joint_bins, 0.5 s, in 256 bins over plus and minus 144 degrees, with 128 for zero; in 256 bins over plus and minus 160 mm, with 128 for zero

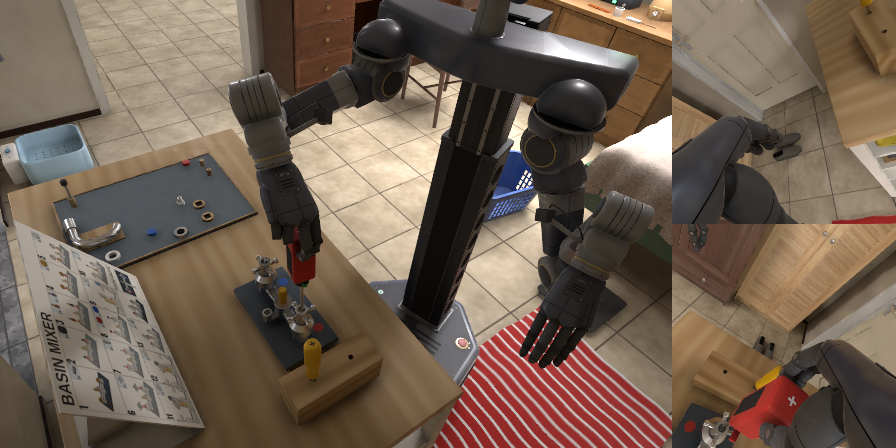R joints 16 82 -44 70 78 -94 -21, 557 -31 1151, 0 1 -100, 38 92 1, 35, tips 18 20 124, 23 71 125, 5 70 125, -10 43 56, -22 42 51. L joints 75 30 -32 130 45 -115 -8, 346 351 1016, 0 0 -100, -100 0 0, 96, tips 15 12 123, 21 -106 124, 4 -106 125, -13 -107 122, -28 -104 102. Torso joints 600. Base. Camera 937 320 1693, -58 -43 -70, -62 78 4

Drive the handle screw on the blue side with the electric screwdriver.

129 130 129 128 128 126 130 55 127 128 128 128 128 128 128 128 128 128 128 128 128 128 128 128 128 128 128 128 128 128 255 128 128 128 128 128 128 128 128 128 128 128 128 128 128 128 128 128 128 128
